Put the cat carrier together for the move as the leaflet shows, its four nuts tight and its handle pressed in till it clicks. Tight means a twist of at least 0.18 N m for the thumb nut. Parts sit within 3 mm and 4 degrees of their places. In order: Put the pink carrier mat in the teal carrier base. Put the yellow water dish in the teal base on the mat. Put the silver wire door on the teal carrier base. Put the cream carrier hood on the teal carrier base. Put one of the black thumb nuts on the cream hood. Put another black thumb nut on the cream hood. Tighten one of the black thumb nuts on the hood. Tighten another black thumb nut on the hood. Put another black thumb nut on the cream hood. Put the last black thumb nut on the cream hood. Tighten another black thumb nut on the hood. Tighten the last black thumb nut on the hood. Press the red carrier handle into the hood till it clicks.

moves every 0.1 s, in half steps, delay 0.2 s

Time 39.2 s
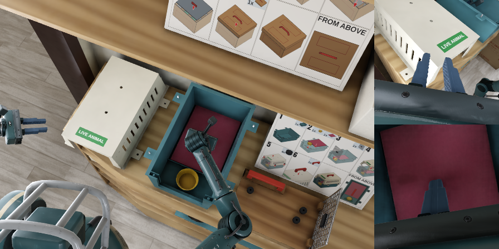C566 R515836391519587546592500461000e533789295 L372797383584547526530500405024e330815309

hold
R500500500
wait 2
R500502500
R500506500
R500508500
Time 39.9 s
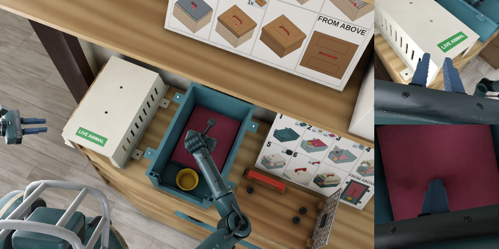C566 R515837391519587546592500461000e533789295 L372797383584547526530500405024e330815309

R500508500
R500508500
R500500500
hold
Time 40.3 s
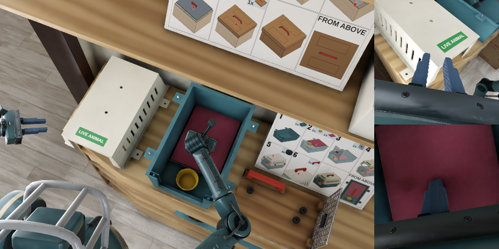C566 R515838391519586546592500461000e533790295 L372797383584547526530500405024e330815309

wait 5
R500504500
R500506500
R498508499
R497508501
R495508502
R494508504
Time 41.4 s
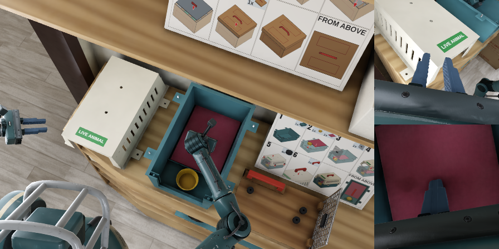C566 R515838391520586546592500461000e533790295 L372797383584547526530500405024e330815309

R495508502
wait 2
R497506501
R497498501
R496488498
